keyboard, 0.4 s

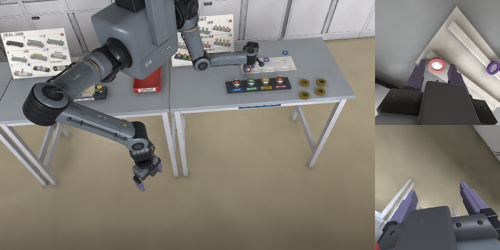R -218 1031 581, 0 100 0, -61 0 -79, 94. L 316 1236 1476, 4 96 29, 85 -19 50, 50. Base. Camera 1265, -5 77 64, 100 6 0

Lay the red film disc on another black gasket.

L> a1 f1 w1 i1 x16
